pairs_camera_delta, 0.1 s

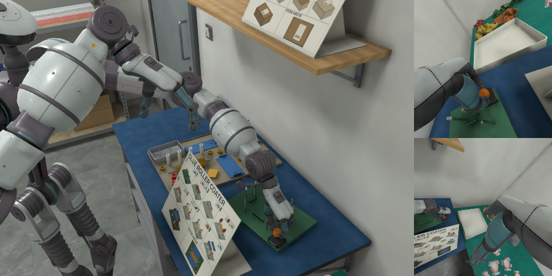R -97 -54 939, 6 83 56, 92 17 -34, 119, tips 21 -14 152, 30 130 154, 6 130 155. L 253 331 1346, 6 83 55, -60 -41 68, 11, tips 21 -36 153, 23 -78 155, 9 -55 79. Base. Camera 1118, -6 -83 -56

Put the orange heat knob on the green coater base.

R: position x=+0 y=+0 z=+0 | L: position x=+1 y=+5 z=+2 grip=-11 thumb thumb_x=+1 thumb_y=-8 thumb_z=-2 index index_x=+1 index_y=+9 index_z=-2 | base forward=+0 left=+0 turn_left=+0.0
